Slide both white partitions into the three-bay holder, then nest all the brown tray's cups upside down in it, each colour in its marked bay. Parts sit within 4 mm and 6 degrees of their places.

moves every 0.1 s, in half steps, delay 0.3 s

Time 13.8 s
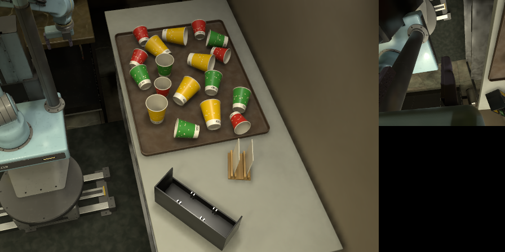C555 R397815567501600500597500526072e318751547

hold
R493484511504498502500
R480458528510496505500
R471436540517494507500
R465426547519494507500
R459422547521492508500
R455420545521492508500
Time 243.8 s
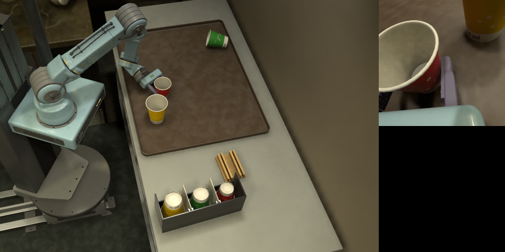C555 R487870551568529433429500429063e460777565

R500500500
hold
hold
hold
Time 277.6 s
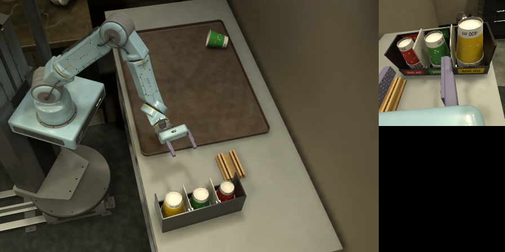C555 R508831457546520413412499453072e452751527

R534516628525476510500
R534518628525476510500
R534516628523476512500
R534516628523476512500
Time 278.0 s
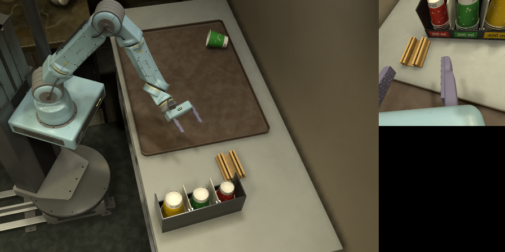C555 R516835485558539428421502438072e445746533

R534516630525476510500
R532516630525476510500
R532516628525476510500
R532516630525476510500
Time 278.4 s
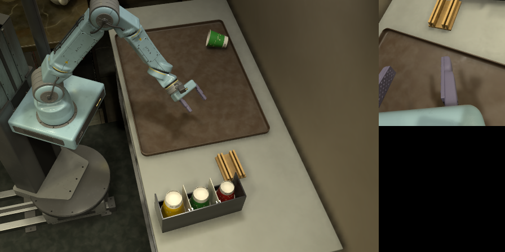C555 R523839513565555448433508426072e442745538

R532516630523474510500
R530514632523474510500
R530514630525474510500
R530514628525476508500
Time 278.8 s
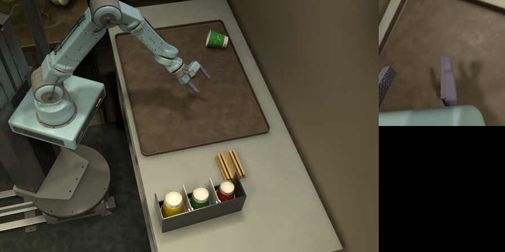C555 R530842541567568471447517417072e444747542

R532514628525476508500
R530514632525474508500
R530512628525474508500
R530512628523474508500
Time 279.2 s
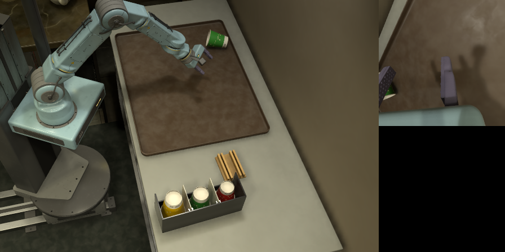C555 R537846570565576496461529413072e449752545

R532514628521476508500
R532514628519480507500
R529512622516486505500
R526510608510490503500
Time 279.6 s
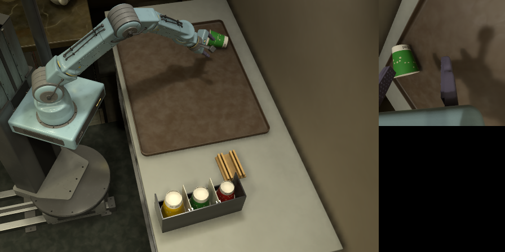C555 R543848599559578521476542412072e460765544

R520510585
R514508555502498500500
R506504526
hold
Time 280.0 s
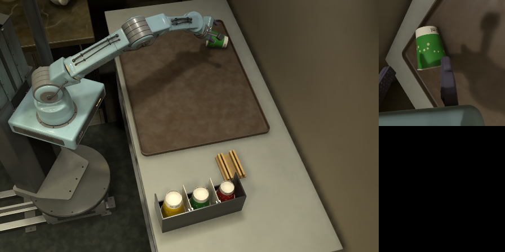C555 R549851622554578532481548414072e468781552

hold
hold
R504526500
R508552501
R515572509
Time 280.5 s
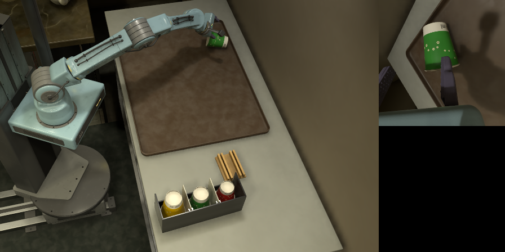C555 R550851625554577532482549415072e469783554

R521572514500498498500
R527564516
R531550516
R525532518
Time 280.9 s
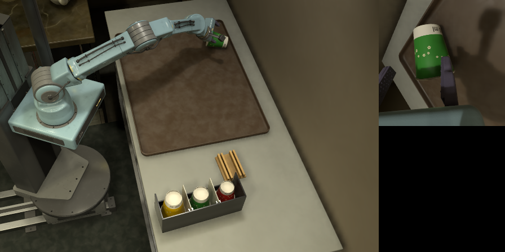C555 R552862627554577533482549415072e471793558

R517520517
R509510509
R504504504
hold
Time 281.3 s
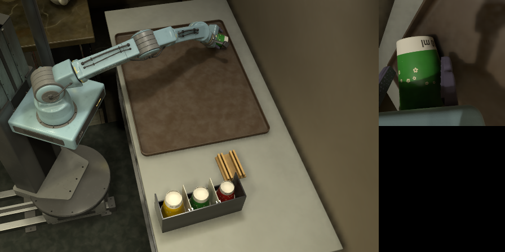C555 R558872630555577533483549414072e473806562

R500498500500500500493
hold
hold
hold
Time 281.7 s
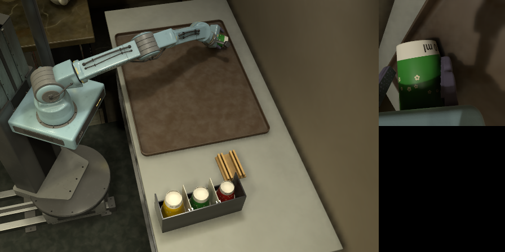C555 R559873631555577533483549414072e473808563

R500500500500500500497
hold
R500500500500500500497
hold
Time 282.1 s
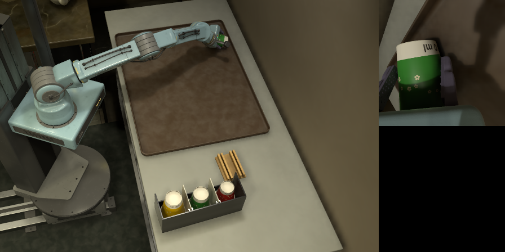C555 R559873631555577533483549414064e473808563

hold
R500500500500500500490
hold
R500502500500500500504
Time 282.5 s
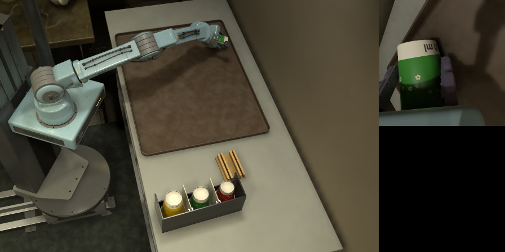C555 R559873631555577533483549414062e473808563

hold
hold
R500498500500500500497
hold
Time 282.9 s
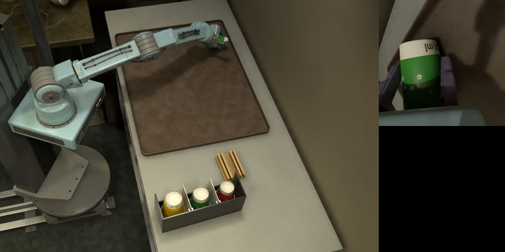C555 R559873631555577533483549414064e473808563

hold
hold
R493468482
R485436461498502500500
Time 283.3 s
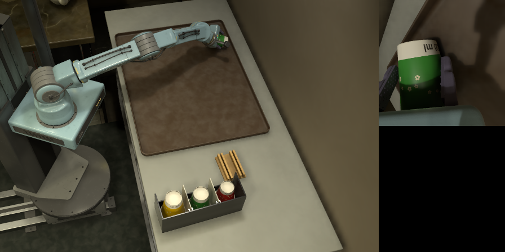C555 R559873631555577533483549414062e473808563

R474430422486508503500
R462454393473512508500
R459470375465516511500
R454480365459520513500
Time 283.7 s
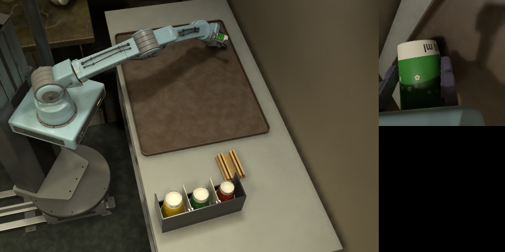C555 R556864625555578531482547414062e472793557

R454496367457520513500
R454504367459520511500
R457520379469516510500
R465536400479510508500e494482478
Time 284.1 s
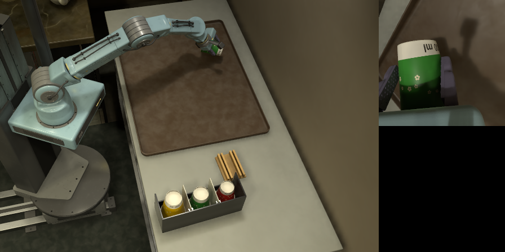C555 R547858598551586502467521408062e465774551

R477546434
R488546467
R495528492
R498512498
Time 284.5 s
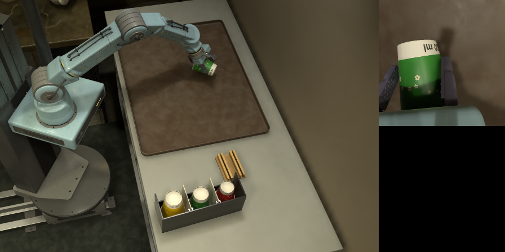C555 R539863574545587480458501409062e463769547

hold
R500500500
hold
R500500500498500500510
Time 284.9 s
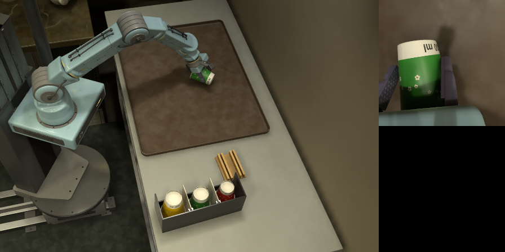C555 R537868572545587479458500409062e464771547

hold
R500500500500500500500
hold
R498492500
R488468501
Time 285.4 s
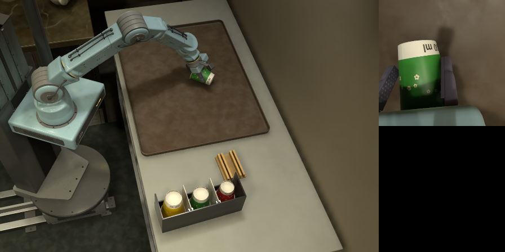C555 R538868572545587479458499409072e464771547

R484448499502500506500
R492448497510502521500
R504458496517502537500
R514468495522500549500e539538429
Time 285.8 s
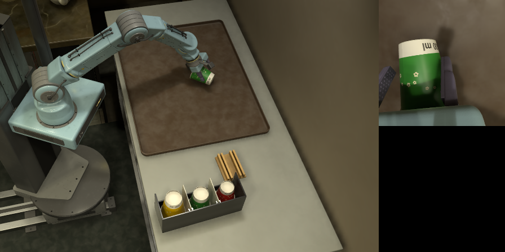C555 R536864572544587479458500409072e461766546

R518474495526500554500e550564440
R519484491524500552500e549578462
R521488492521500545500e545582485
R520492493517500537500
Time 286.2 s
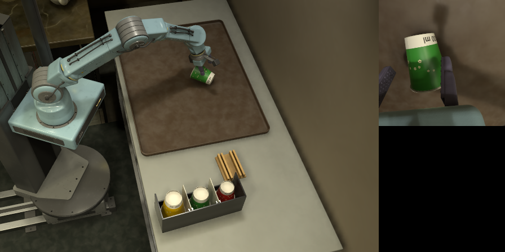C555 R537855571517598491457499410072e468773533

R512496493510500521500
hold
hold
hold
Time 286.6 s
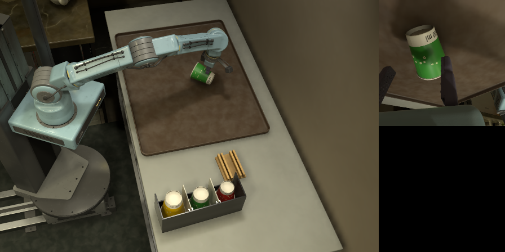C555 R541852569487599505458499409072e476787532

hold
R500506500
R496532504500504500500
R491560509500506500500
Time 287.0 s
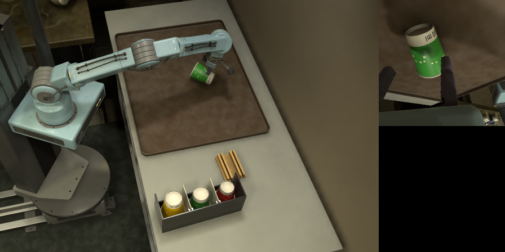C555 R541852569486599506458499409072e476787532

R489574509
R488572507502502500500
R493558509
R497538508
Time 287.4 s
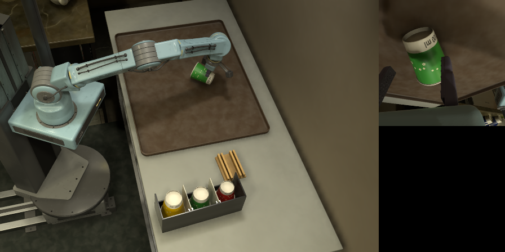C555 R540861570486599506455499411072e477791531

R499520508
hold
hold
R500500500500500500492
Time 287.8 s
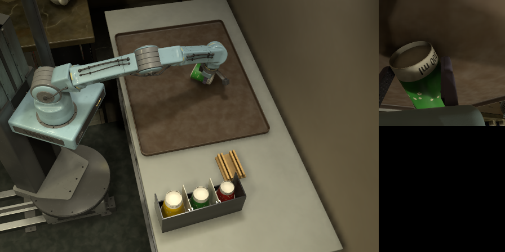C555 R538872572486599507455500411072e478795531

hold
hold
hold
R500500500500500500496
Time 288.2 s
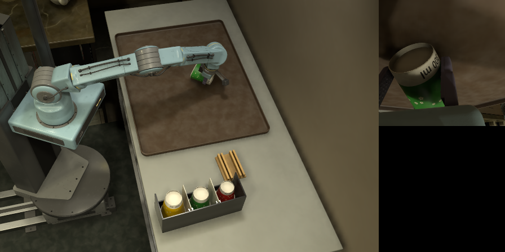C555 R538872572486599507455500411066e478795531

hold
hold
hold
hold
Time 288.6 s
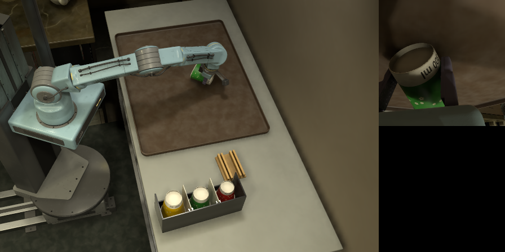C555 R538872572486599507455500411061e478795531

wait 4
R499466488
R496434472498502500500
R492420442492504497500
R488430415484506495500
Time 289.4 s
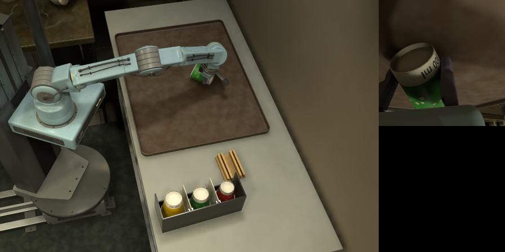C555 R538870571486599507455500411061e478793531

R484444391471512492500
R483456379461516487500
R483466377454520481500
R484470371452522477500
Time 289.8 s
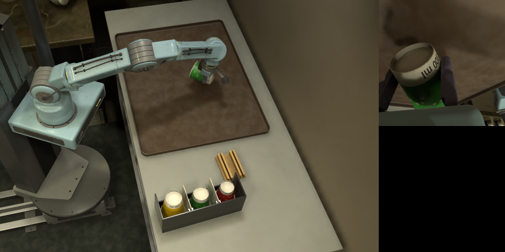C555 R536855554490599495450491414061e471777523

R484472371452520477500e464450495
R484472371452518475500e466456497
R484470369452518471500e468460500
R485468373454516469500
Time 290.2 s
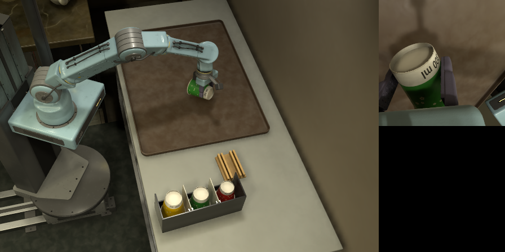C555 R532848526501593463435472429061e463763521

R485468373453516467500
R483468375455514465500
R485468375455512463500
R485468377457508463500e496494496
